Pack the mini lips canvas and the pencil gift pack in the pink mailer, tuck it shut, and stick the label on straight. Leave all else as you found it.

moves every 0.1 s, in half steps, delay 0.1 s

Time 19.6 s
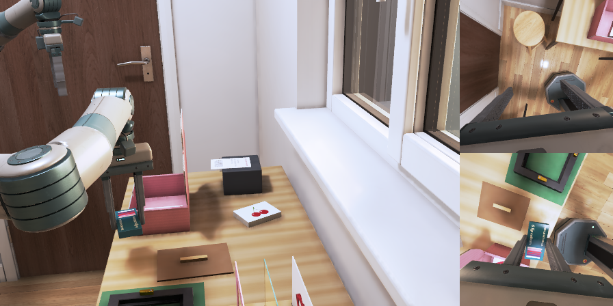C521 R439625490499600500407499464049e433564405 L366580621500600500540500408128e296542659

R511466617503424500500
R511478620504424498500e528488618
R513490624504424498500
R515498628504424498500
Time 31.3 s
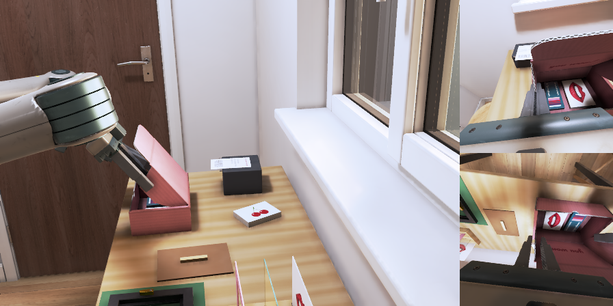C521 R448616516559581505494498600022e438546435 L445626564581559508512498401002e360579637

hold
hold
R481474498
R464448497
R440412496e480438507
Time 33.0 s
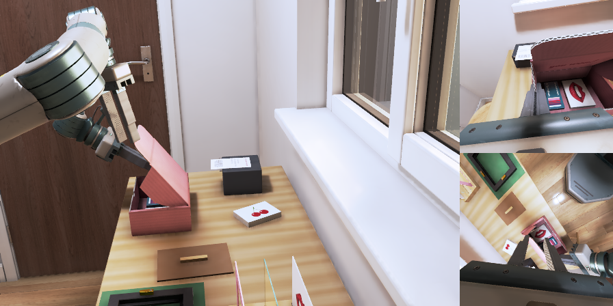C521 R438588519520598500420516558043e434534436 L445626564581559508512498401002e360579637

R540480546491430531503e510514556
R543486559497428530500e507508573
R546496568498428529500e501498587
R543524571502436524500e506516588
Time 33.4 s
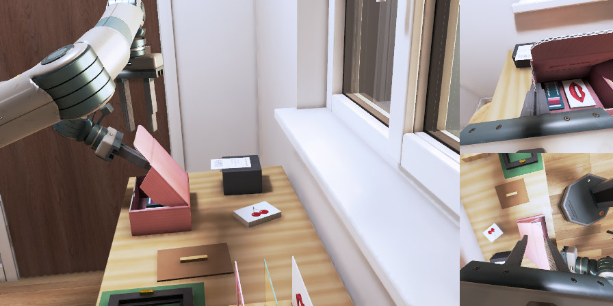C521 R445585528500600500402500520046e435537444 L445626564581559509512498401002e360579637

R534550564503448520500
R511562541503468512500
R489558517501484506503
R473542502
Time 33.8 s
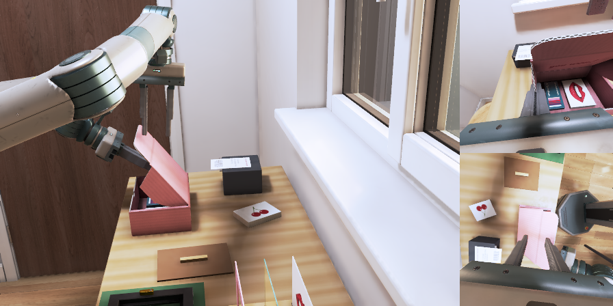C521 R450593538488599499401488492047e437541457 L445626564581559508512498401002e360579637

R467532497501500498500
R470526497
R475530496
R481534495
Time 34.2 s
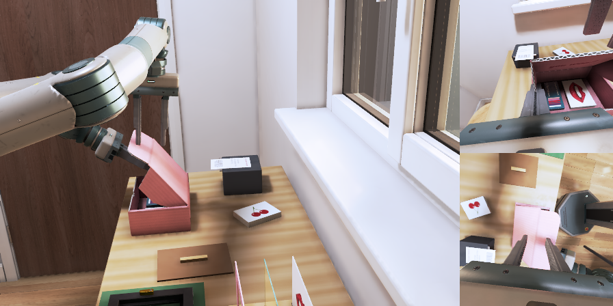C521 R446598538489599499401489491048e438544456 L445627564581558508511498401002e360580637

R485536496
R492538497
R498538499
R506538499
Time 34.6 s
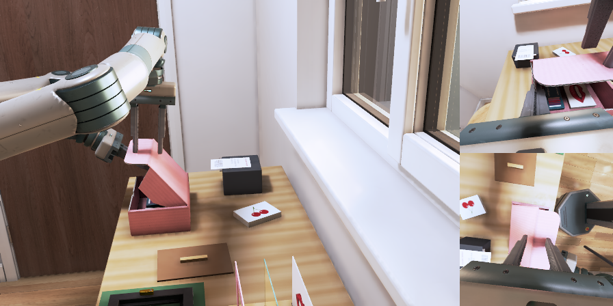C521 R444603538488599499401488491049e439547455 L445627564581558508511498401002e360580637

R513536500500500497492
R516528499502500484500
R514520498503500470491
R511516499503500460500
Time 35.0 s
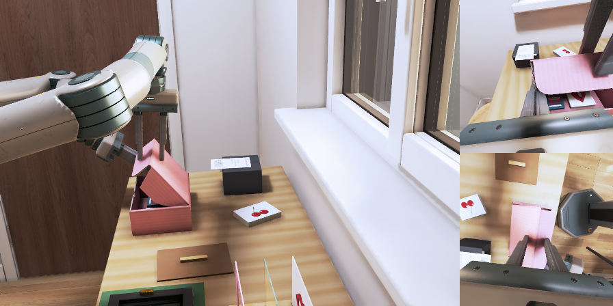C521 R446608538493600500401493491037e439550454 L446627564581558508512498401002e360580637

R508516499503500457490e493476489
R511514499504502455500
R510512500505500458500
R508508499502500471500
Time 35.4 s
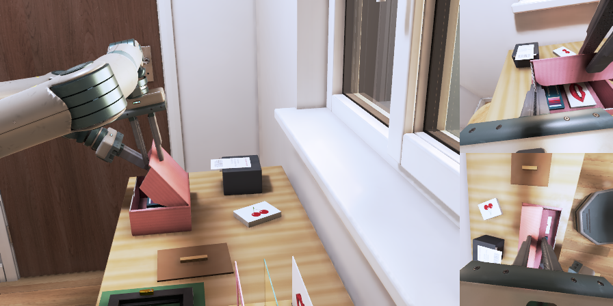C521 R447609538518598502402518491027e438545452 L445627564581558508512498401002e360580637

hold
hold
hold
hold
L498498499500500500516
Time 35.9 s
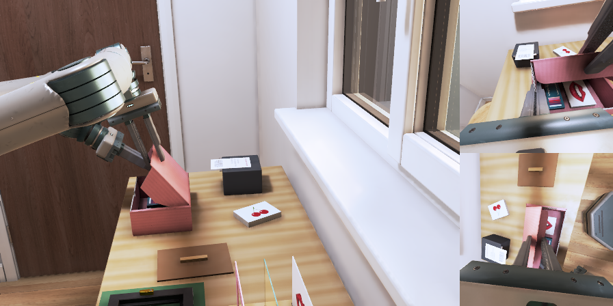C521 R448610538527596503404527491026e438543451 L446627564580559509512498401002e360579637

hold
hold
L498498499
L494498498
L474494498
